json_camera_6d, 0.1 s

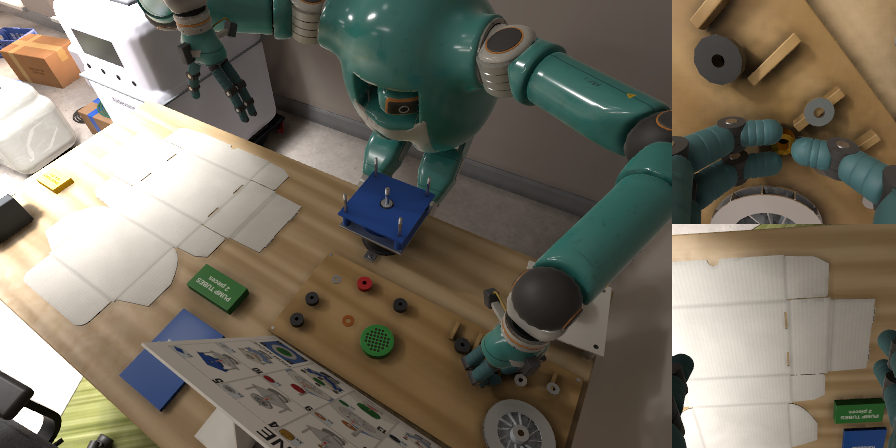R -232 -245 812, 7 64 76, 83 39 -40, 126, tips 0 -75 146, 12 74 147, -12 74 147. L 254 236 642, 6 64 76, 98 -19 8, 5, tips 0 13 130, 12 -9 131, -12 -8 131. Base. Camera 1406, -7 -64 -77
{"right": {"position": [-0.232, -0.245, 0.812], "rotation": [0.557, -0.659, 0.506, 0.828, 0.390, -0.404], "gripper": 0.126, "thumb": [0.000, -0.075, 0.146], "index": [0.012, 0.074, 0.147], "middle": [-0.012, 0.074, 0.147]}, "left": {"position": [0.254, 0.236, 0.642], "rotation": [-0.194, -0.741, 0.642, 0.979, -0.188, 0.079], "gripper": 0.005, "thumb": [0.000, 0.013, 0.130], "index": [0.012, -0.009, 0.131], "middle": [-0.012, -0.008, 0.131]}, "base": [0.000, 0.000, 0.000]}

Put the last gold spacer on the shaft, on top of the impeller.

{"right": {"position": [-0.232, -0.245, 0.812], "rotation": [0.557, -0.659, 0.506, 0.828, 0.390, -0.404], "gripper": 0.126, "thumb": [0.000, -0.075, 0.146], "index": [0.012, 0.074, 0.147], "middle": [-0.012, 0.074, 0.147]}, "left": {"position": [0.254, 0.235, 0.640], "rotation": [-0.194, -0.742, 0.642, 0.979, -0.189, 0.079], "gripper": 0.000, "thumb": [0.000, 0.010, 0.128], "index": [0.012, -0.006, 0.129], "middle": [-0.012, -0.007, 0.130]}, "base": [0.000, 0.000, 0.000]}
